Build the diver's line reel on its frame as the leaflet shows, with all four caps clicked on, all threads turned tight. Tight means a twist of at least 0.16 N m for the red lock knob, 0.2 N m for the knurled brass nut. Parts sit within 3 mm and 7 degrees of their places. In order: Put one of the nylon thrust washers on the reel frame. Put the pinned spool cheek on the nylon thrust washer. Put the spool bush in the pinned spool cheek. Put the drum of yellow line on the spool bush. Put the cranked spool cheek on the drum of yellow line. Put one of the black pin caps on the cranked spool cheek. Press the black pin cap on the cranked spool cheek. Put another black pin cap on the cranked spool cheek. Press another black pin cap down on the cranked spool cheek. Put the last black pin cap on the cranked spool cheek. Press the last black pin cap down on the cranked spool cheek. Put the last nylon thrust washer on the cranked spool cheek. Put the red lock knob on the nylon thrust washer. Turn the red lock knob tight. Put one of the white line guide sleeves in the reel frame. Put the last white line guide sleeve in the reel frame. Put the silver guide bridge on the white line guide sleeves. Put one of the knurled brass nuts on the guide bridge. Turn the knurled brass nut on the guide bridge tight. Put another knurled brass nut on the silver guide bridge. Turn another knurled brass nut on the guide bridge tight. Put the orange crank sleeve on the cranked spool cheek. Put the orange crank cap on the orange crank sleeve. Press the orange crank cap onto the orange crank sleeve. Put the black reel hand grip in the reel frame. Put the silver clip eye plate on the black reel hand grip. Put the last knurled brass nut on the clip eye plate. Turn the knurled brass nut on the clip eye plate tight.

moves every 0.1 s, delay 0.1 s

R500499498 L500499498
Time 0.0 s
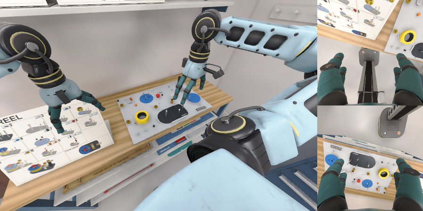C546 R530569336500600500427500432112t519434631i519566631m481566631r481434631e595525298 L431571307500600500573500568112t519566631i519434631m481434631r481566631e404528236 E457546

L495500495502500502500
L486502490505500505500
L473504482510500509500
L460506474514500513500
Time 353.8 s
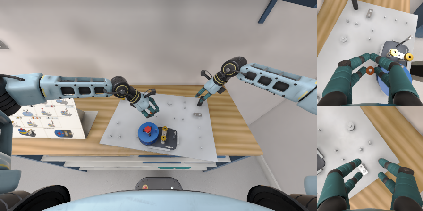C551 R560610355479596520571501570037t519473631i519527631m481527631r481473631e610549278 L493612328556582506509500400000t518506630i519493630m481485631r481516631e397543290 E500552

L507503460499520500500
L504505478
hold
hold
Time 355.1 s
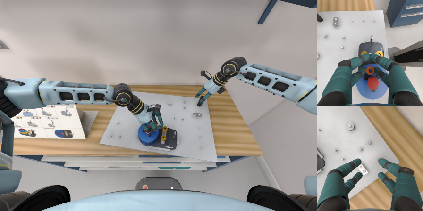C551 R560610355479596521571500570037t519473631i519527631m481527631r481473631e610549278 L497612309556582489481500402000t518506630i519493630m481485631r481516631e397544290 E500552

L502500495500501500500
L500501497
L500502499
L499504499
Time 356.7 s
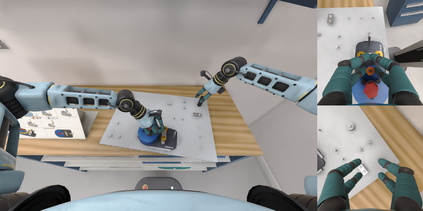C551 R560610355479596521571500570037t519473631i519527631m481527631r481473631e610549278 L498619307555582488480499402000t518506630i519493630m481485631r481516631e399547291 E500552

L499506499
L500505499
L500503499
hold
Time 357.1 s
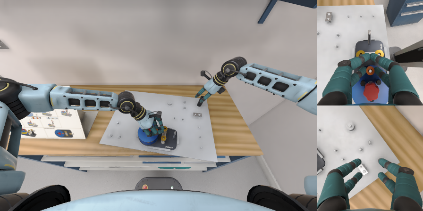C551 R560610355479596521571500570037t519473631i519527631m481527631r481473631e610549278 L498621307555582488480499402000t518506630i519493630m481485631r481516631e399548292 E500552

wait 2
Lt500500499i500502499m500504499r500496499
Lt500506500i500495500m500500499r500499499
Lt500512501i500488501m500495500r500503500
Lt500513501i500486501m500494500r500504500
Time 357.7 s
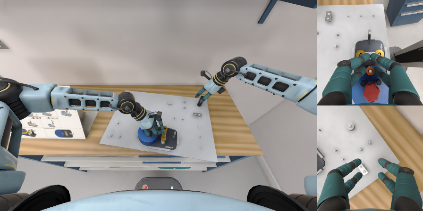C551 R560610355479596520571500570037t519473631i519527631m481527631r481473631e610549278 L498621307555582488480499402002t518509630i519491630m481484631r481517631e399549292 E500552

Lm500494500r500505500
Lm500497500r500503500
Li500498500
hold
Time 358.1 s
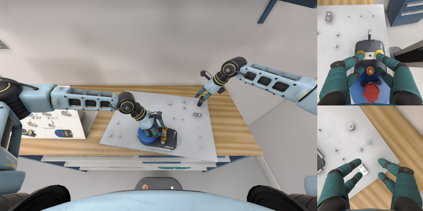C551 R560610355479596521571500570037t519473631i519527631m481527631r481473631e610549278 L498621307555582488480500402025t518521631i519479631m481479631r481521631e399549292 E500552

L499493499
L499481499
L492474510500497501500m500501500r500499500
L479477529500493503500e490489492
L466486549500489504500e489492491
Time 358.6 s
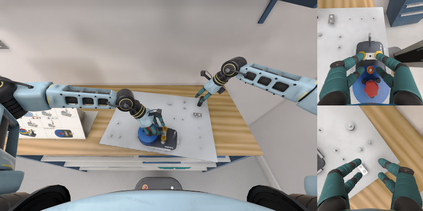C551 R560610355479596520571500570037t519473631i519527631m481527631r481473631e610549278 L497616308555583489481500402025t518521631i519479631m481479631r481521631e398547291 E500552

L458498561500486505500e491498493
L454505566500485506500e496502497
L453509568500484506500e502504502
L452510569501484506500
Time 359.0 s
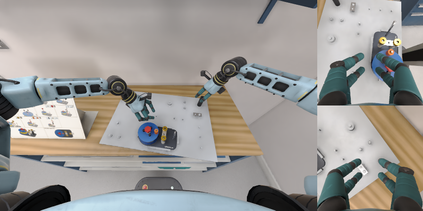C551 R560610355479596521571500570037t519473631i519527631m481527631r481473631e610549278 L482614331551586498498498400025t518521631i519479631m481480631r481520631e395545288 E500552

L453511569501484506500
L455518564501484506500
L460529557500486506500
L470536542500489505500
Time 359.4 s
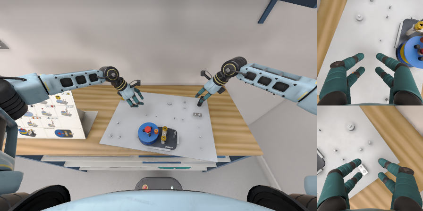C551 R560610355479596521571500570037t519473631i519527631m481527631r481473631e610549278 L466619356545589506517498401025t518521631i519479631m481480631r481520631e400550292 E500552

L483536524
L493527509
L498515501
hold
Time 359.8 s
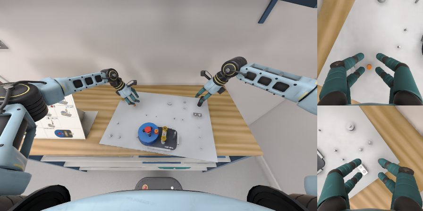C551 R560610355479596520571500570037t519473631i519527631m481527631r481473631e610549277 L460631364542590509524498403025t518521631i519479631m481480631r481520631e404555294 E500552

hold
hold
L500508499501499500500
L500516499502499500500
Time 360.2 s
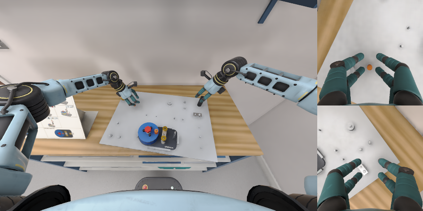C551 R560610355479596521571500570037t519473631i519527631m481527631r481473631e610549277 L460631365541591510524499403025t518521631i519479631m481480631r481520631e404556295 E500552

L500519499
L500517499
L500510499
L500505498
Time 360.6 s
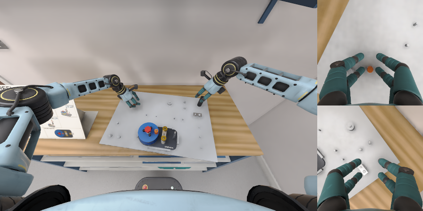C551 R560610355479596520571500570037t519473631i519527631m481527631r481473631e610549277 L460637365541590511525500403025t518521631i519479631m481480631r481520631e405559295 E500552

hold
hold
L500502499r500501501
L500501499500500500500t500495500i500506500m500504500r500497501
hold
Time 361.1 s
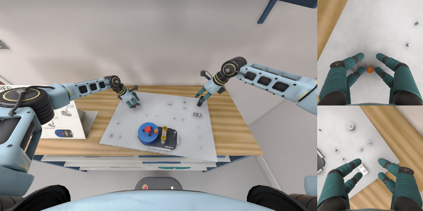C551 R560610355479596521571500570037t519473631i519527631m481527631r481473631e610549278 L460638365541590511525501403025t518521631i519479631m481480631r481520631e405559295 E500552

Lt500495500m500505500r500496500
Lt500495500i500506500m500505500r500495500
Lt500495500i500506500m500504500r500495500
Lt500495500i500506500m500505500r500495500
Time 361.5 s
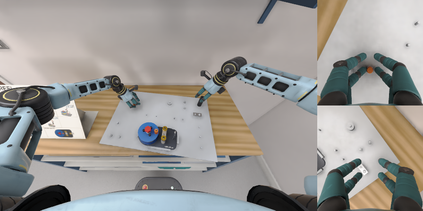C551 R560610355479596521571500570037t519473631i519527631m481527631r481473631e610549278 L460638365541591511525500403013t518515631i519485631m481484631r481518631e405559295 E500552

Lt500495500i500506500m500505500r500495500
Lt500495500i500506500m500500501r500499500
Lt500495500i500506500m500499500
Lt500499499i500503499m500504499r500496499
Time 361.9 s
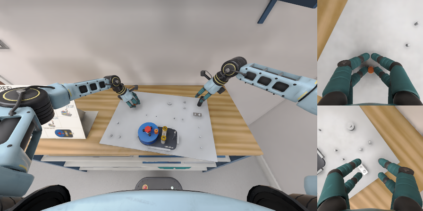C551 R560610355479596521571500570037t519473631i519527631m481527631r481473631e610549278 L460638365541591511526500403000t518509631i519492631m481487632r481517632e405559295 E500552

L499501499t500497498i500506496m500509497r500491497
L499495499i500505497m500508498r500492498
L499488499t500498499i500503498m500505498r500493498e499492501
L500480499m500505498e497487499
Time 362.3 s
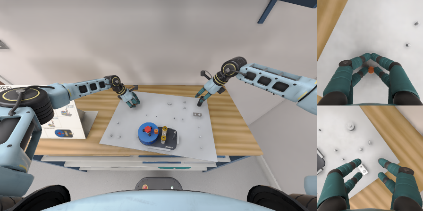C551 R560610355479596520571500570037t519473631i519527631m481527631r481473631e610549278 L460637365541591511525501403000t518507631i519494631m481488631r481516631e405558295 E500552

L500478498
L500484498
L500492498
hold
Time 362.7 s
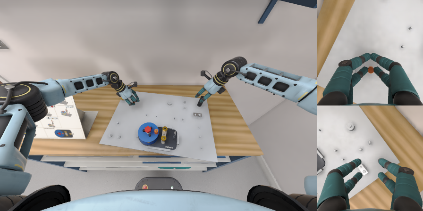C551 R560610355479596521571500570037t519473631i519527631m481527631r481473631e610549278 L460631365541590512525501403000t518507631i519494631m481488631r481516631e404554294 E500552

hold
hold
L505496490
L511492481
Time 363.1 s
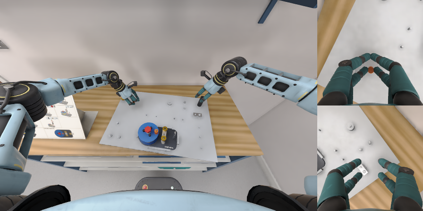C551 R560610355479596520571500570037t519473631i519527631m481527631r481473631e610549277 L460631365541590511525501403000t518507631i519494631m481488631r481516631e404554294 E500552

L520486468500499500500
L527482457
L533477448500499500500
L536476443e492473492
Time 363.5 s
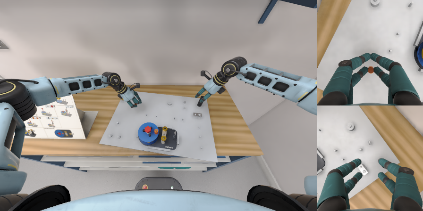C551 R560610355479596520571501570037t519473631i519527631m481527631r481473631e610549277 L468626353541590512527501404000t518507631i519494631m481488631r481516631e398547291 E500552

L537475441499499500500
L538475440
L538475440
L538477440499500500500
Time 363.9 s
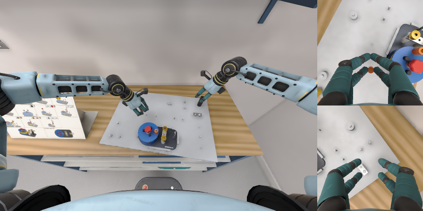C551 R560610355479596520571501570037t519473631i519527631m481527631r481473631e610549278 L481617333540590513528501404000t518507631i519494631m481488631r481516631e397538289 E500552

L536483443e515480505
L532491448499499500500e519483508
L523503462
L514511477
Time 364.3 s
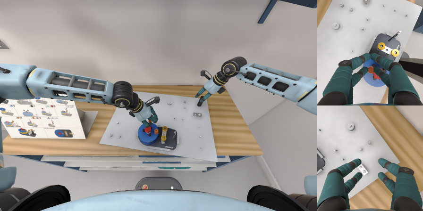C551 R560610355479596520571500570037t519473631i519527631m481527631r481473631e610549278 L492611315540591513528501404000t518507631i519494631m481488631r481516631e401532290 E500552

L505511490
L501506496
hold
hold
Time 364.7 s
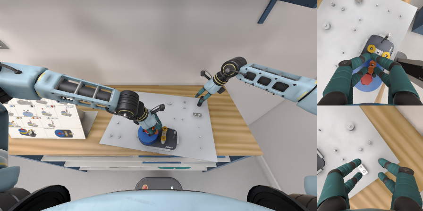C551 R560610355479596520571501570037t519473631i519527631m481527631r481473631e610549278 L495615310540591513529500404000t518507631i519494631m481488631r481516631e405532292 E500552

hold
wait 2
L501500499
L504499498
L506499497499501500500
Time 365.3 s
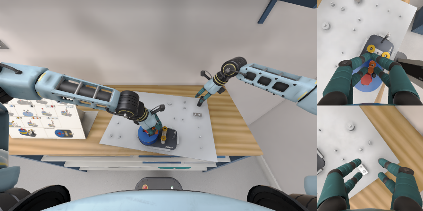C551 R560610355479596520571500570037t519473631i519527631m481527631r481473631e610549278 L496615310540591512529500404000t518507631i519494631m481488631r481516631e405532293 E500552

L507499497
hold
L502501499
L500502499
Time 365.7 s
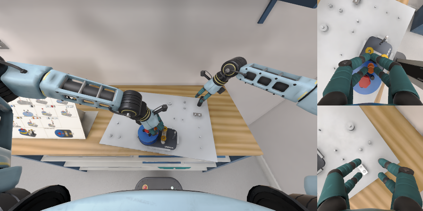C551 R560610355479596521571500570037t519473631i519527631m481527631r481473631e610549278 L498615309540591511528499404000t518507631i519494631m481488631r481516631e407532294 E500552

L499503499
L499504499
L499504499
L499505498
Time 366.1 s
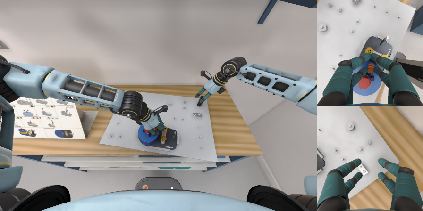C551 R560610355479596521571500570037t519473631i519527631m481527631r481473631e610549278 L498616309540591511528499404000t518507631i519494631m481488631r481516631e407533294 E500552

L499504498
L500503499
L500501499
hold
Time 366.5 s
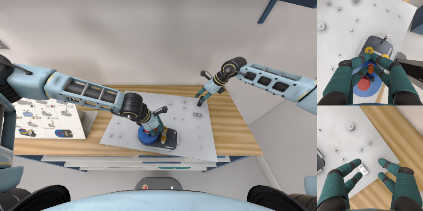C551 R560610355479596520571500570037t519473631i519527631m481527631r481473631e610549278 L498617309540591511528499404000t518507631i519494631m481488631r481516631e408534294 E500552

L499500499
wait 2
Lt500500499i500501499m500504498r500495498
Lt500504500i500496500m500500499r500498499
Lt500509501i500490501m500495500r500501500
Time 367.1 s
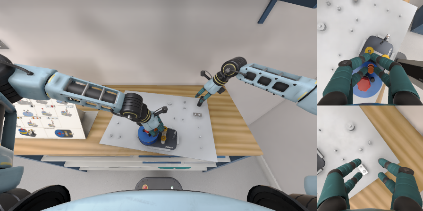C551 R560610355479596520571500570037t519473631i519527631m481527631r481473631e610549278 L498618309540591511528499404000t518508630i519493630m481487631r481516631e408534294 E500552

Lt500510501i500489501m500495500r500502500
Lm500495500
Lt500503500i500495500m500497500
hold
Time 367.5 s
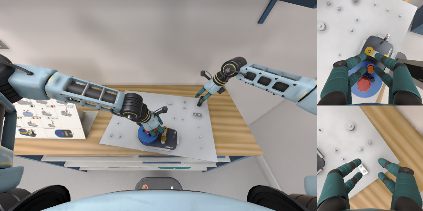C551 R560610355479596520571500570037t519473631i519527631m481527631r481473631e610549278 L498618309540591511528499404019t518518631i519483631m481482631r481518631e408534294 E500552

hold
L499497499
L499494499
L499492498
L499492497
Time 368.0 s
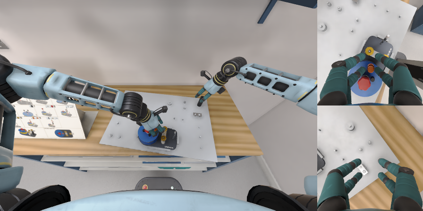C551 R560610355479596520571500570037t519473631i519527631m481527631r481473631e610549278 L498616309540591511528499404020t518518631i519482631m481482631r481518631e407534294 E500552

L499494496
hold
hold
Lt500499500i500502500m500502500r500499500
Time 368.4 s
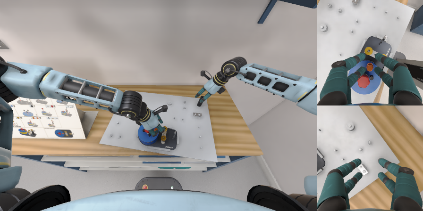C551 R560610355479596521571500570037t519473631i519527631m481527631r481473631e610549278 L498615309540591511528499404020t518518631i519482631m481482631r481518631e407533294 E500552

Lt500495500i500505500m500505500r500495500
Li500505500m500505500
Lt500495500i500505500m500505500r500495500
Lt500495500i500505500m500505500r500495500
Lt500495500i500505500m500505500r500495500
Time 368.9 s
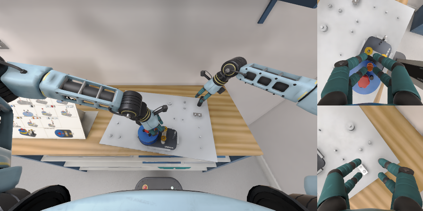C551 R560610355479596521571500570037t519473631i519527631m481527631r481473631e610549278 L498615309540591511528499404008t518512631i519488631m481488631r481512631e407533294 E500552

Lt500495500i500505500m500505500r500495500
Lt500495500i500505500m500505500r500495500
Lt500495500i500505500m500505500r500495500
L499501499t500497499i500505498m500505498r500495498
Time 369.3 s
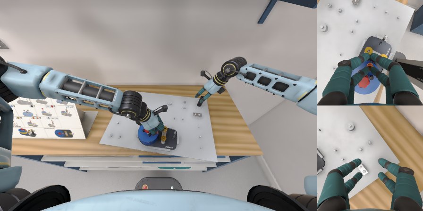C551 R560610355479596520571500570037t519473631i519527631m481527631r481473631e610549278 L498615309540591511528499404000t518506632i519492632m481493631r481507631e407533294 E500552

L499504499t500493496i500511495m500510495r500490495
L499506499t500495498i500507497m500507497r500494497
L499507499m500506498r500494498
L499506499t500496499
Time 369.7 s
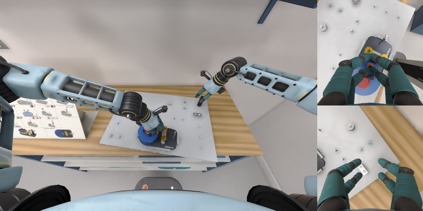C551 R560610355479596521571500570037t519473631i519527631m481527631r481473631e610549278 L498616309540591511528500404000t518505631i519493631m481494631r481506631e407533294 E500552

L500507499
Lt500497498i500506497r500494498
hold
hold
Li500505498
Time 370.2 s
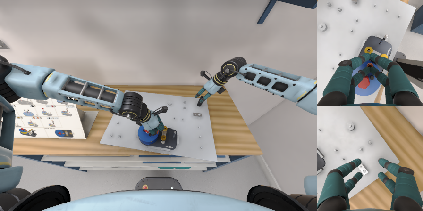C551 R560610355479596521571500570037t519473631i519527631m481527631r481473631e610549278 L498616309540591511528500404000t518506631i519493631m481494631r481507631e407534295 E500552

hold
Lt500497499
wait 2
L499500499i500504498
L499490500t500498499e497492496
L491484511500494499500t500500499i500501498m500503498r500497498
L478484527501487499500t500510500i500492500m500493500r500507500
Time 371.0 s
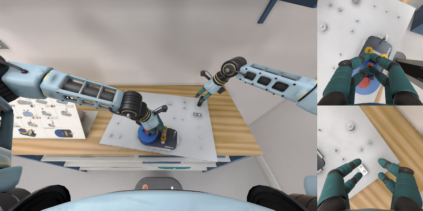C551 R560610355479596520571501570037t519473631i519527631m481527631r481473631e610548278 L498614309540591511528499404000t518506631i519493631m481494631r481506631e407532294 E500552

L466489541501479500500t500519500i500482500m500483500r500517500
L459495550500475500500t500519500i500481500m500481500r500519500
L456497554500473500500i500486500r500514500
L456498556500473500500t500505500e488502492
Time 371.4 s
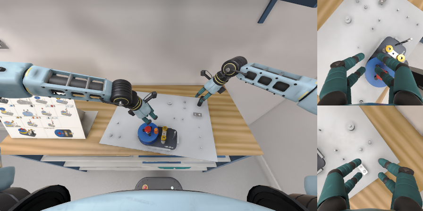C551 R560610355479596521571500570037t519473631i519527631m481527631r481473631e610549278 L486610324536591521551499414030t518524631i519478631m481479631r481521631e400531289 E500552

R504502501499500499500 L456498557501473500500t500501500m500497500e493501495
R510506504497500497500 L456498557501473501500e498501499
R519511508494500494500 L456498557501473501500i500501500e501503502
R525516511491500491500 L456499557501472501500t500499500e504505505
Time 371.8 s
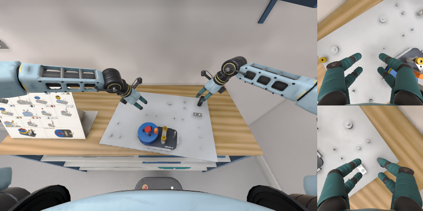C551 R562611356481596518571501570037t519473631i519527631m481527631r481473631e609549278 L471610345528591531576499435037t518527631i519473631m481474631r481526631e397532287 E500552

R526516512491500491500 L458499554501473501500e508505508
R522514510493500492500 L461498551501475500500e510504509
R514508506496500494500 L468498541501480501500
R507503502498500497500 L476498530502485501500
